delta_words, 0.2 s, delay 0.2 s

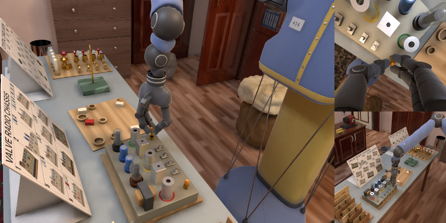R -5 546 718, 0 100 0, -88 0 47, 0, tips 0 -11 176, 15 13 179, -15 11 178. Base. Camera 651, 4 55 83, 100 -8 0

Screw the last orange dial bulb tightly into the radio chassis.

R right 3 down 4 away 1 tipleft 2 close 1t500503499i500497499m500498500 B500500500
